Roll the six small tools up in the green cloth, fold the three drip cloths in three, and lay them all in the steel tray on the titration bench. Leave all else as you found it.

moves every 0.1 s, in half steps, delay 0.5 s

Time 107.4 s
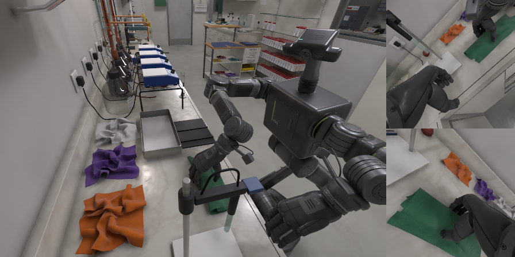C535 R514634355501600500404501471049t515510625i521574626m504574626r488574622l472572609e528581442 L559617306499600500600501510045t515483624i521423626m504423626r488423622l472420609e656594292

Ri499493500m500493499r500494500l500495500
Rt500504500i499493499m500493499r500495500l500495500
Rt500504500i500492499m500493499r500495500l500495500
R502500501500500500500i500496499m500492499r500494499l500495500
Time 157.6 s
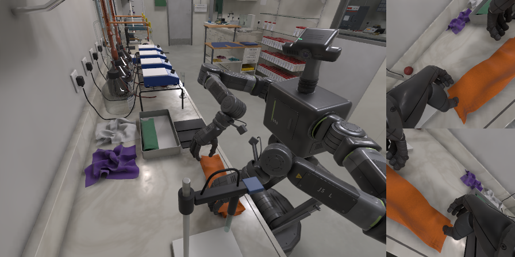C535 R514628382500600500405500469036t514522624i521572625m504573625r488573622l472575609e521576468 L525628331500600500600500504038t515480624i521427625m504427625r488426622l472424610e614593289

hold
R503502502t500502500i500497500m500497500r500497500l500497500 L503502502t500497500i500503500m500503500r500503500l500501500
R505502503t500505500i500495500m500495500r500495500l500495500 L505500503t500495500i500505500m500505500r500505500l500504500
Rm500495500r500495500 L506500502m500505500
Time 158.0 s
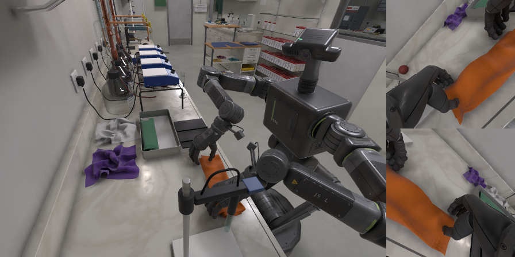C535 R514634382503600501404503471037t515521624i521573625m504573625r488574622l472576609e521578467 L525634331503600500600497502043t515482624i521425625m504424626r488424622l472422610e614595289

R505502503t500504500i500494500m500495500r500495500l500495500 L506500502t501496500i500505500m500505500r500505500l500504500
R505502503t500504500i500495500m500495500r500495500l500495500 Lt501496500i500505500m500505500r500505500l500504500
R505502503t500504500i500495500m500495500r500495500l500495500 L505502503i500505500m500505500r500505500l500504500
Rt500504500i500494500m500495500r500495500l500494500 Lt500496500i500505500m500505500r500505500l500505500
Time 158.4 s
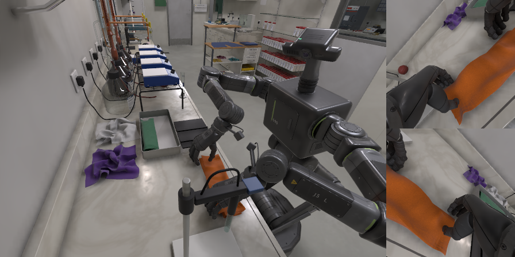C535 R514634382503600501404503471036t515521624i521573625m504572625r488572622l472574609e521578467 L526634332503600500600497502041t514481624i521426625m504426625r488425622l472422610e614595289

R505502503t500505500i500494500m500494500r500495500l500494500 L505500503t501496500i500505500m500505500r500505500l500505500
Rt500505500i500494500m500494500r500495500l500494500 L506500502t501496500i500505500m500505500r500505500l500505500
R504502505t500506500i500494500m500494500r500495500l500494500 L506502502t501496500i500505500m500505500r500505500l500506500
R504502505t501506500i500494500m500494500r500495500l500494500 Lt501496500i500505500m500505500r500505500l500506500
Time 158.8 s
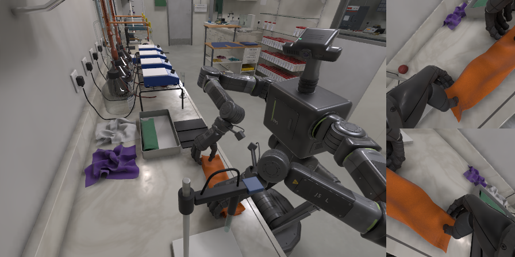C535 R515634382503600501404503471027t515525624i521567626m504566625r488566622l472568609e521578467 L526634332503600500600497502032t515478624i521432625m504431625r488431622l472427610e615595289

Rt500507499i500493499m500494499r500495500l500494500 L505502503t501495500i500506500m500506500r500505500l501506500
R502504504t500508499i499493499m500493499r500495500l500494500 Lt501495500i500506499m500506499r500505500l501506500
Rt500508499i499494499m500493499r500495500l501494500 Lt501494500i500507499m500506499r500505500l500506500
Rt500502499i500495499r500495500l501495500 Lt501494500i500506500m500506500r500505500l500506500
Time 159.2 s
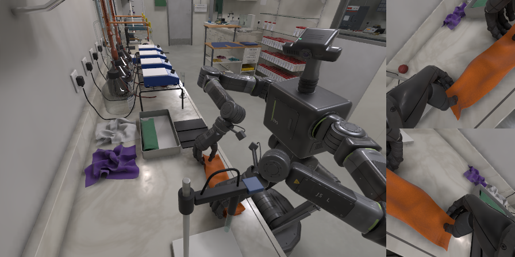C535 R515634382503600501404503471016t515528625i521559626m504559626r488559622l472560609e521578467 L527634332503600500600497502021t514474624i521438626m504438626r488438622l472434610e615595289

R500504503i500495499m500495499r500495500 Lt501493500i500505500m500505500r500505500l500506500
Rt501508498i500497499m500498499r500496500 Lt501493500i500507499m500506500r500505500l500506499
Rt501514497i499496498m501498498 Lt500496499i499504499m500502499r500505500
Rt501517496i499495498m501497498 Lt501491497i499506498m500503498
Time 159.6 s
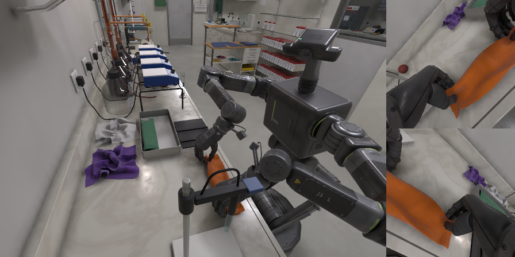C535 R516633382503600501404503471005t515532625i521553626m504552626r487553622l472553610e521578467 L528634332503600500600497502012t514471624i521444626m504445625r488444622l473442610e616595288

Lt501486496i499508497m501504498
Ri500495498 Lt502484496i499508497m501505498
Rm500495498
Rt501516496
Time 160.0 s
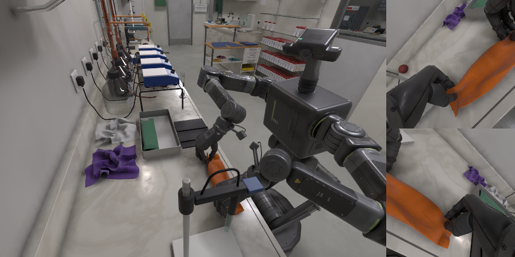C535 R516633382503600501404503471003t515531625i521549625m503550626r487548622l473549610e521578467 L528633332503600500600497502004t515469626i522449626m504450626r488451622l472449609e616595288

hold
Rm500494498
R502498504t501517495i499494498 L503498500
R502490504 L504490501
R502480504499500502500m501493497 L504480501
R501472506i499493497 L505470503500500503500
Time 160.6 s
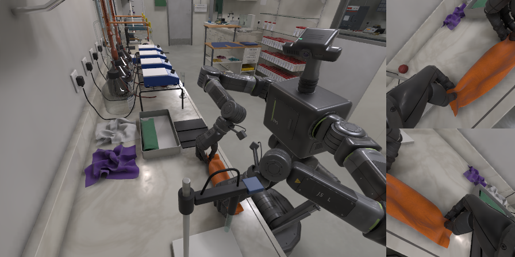C535 R516633382503600501404503471002t515533625i521549625m504551626r487547622l473549610e521578467 L528633332503600500600497502002t515467625i521451625m504450626r488453622l472450609e616595288

R502468504499500502500 L507466505
R502466504 L505466503499502502500
R501466506500500503500 L501466506499502502500
R496468509500500503500 L499466509
R495466511499500502500 L497464510
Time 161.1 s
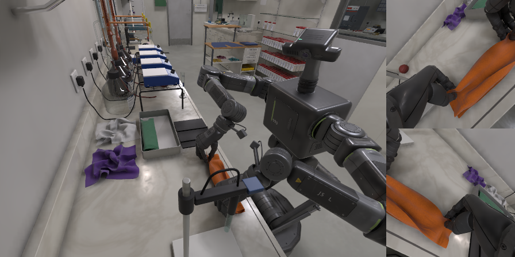C535 R516632382503600501404503471001t515533625i521550625m503550627r487547622l473549610e521577467 L528632332503600501600497502001t515466625i521450625m504450626r488453622l472450609e616594288

R495466514 L496466512499500502500
R495470514 L495470514e492482501
R496476512 L497476510e490486503
R499484509 L500484507500502500500
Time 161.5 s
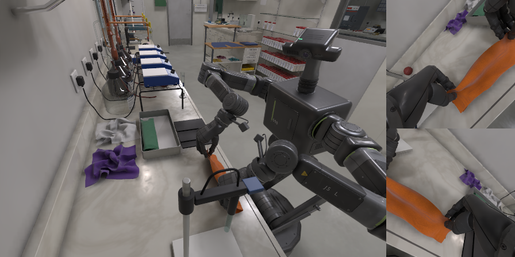C535 R516626383502600501404502471001t515534625i521551626m503550627r487547622l473549610e522573468 L529626332502600500600498501001t515466625i521450625m504450626r488453622l472450609e616593288

hold
hold
hold
hold
